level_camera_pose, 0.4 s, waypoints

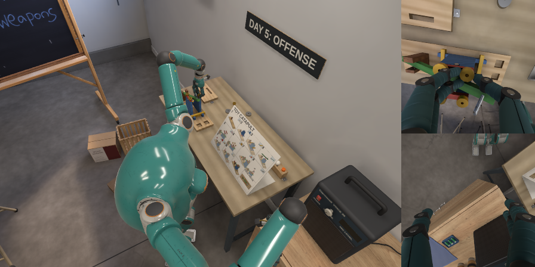R 247 865 276, 0 100 0, 12 0 99, 126, tips 0 -75 146, 12 74 147, -12 74 147. L -18 1027 1253, -2 100 3, 55 4 -84, 18, tips 0 17 144, 12 -20 147, -12 -15 145. Base. Camera 1204, 0 75 66, 100 1 0
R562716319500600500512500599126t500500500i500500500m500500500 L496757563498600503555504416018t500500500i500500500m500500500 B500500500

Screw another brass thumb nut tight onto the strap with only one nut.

L495757563500600503495503400001t500494499i500509497m500504499
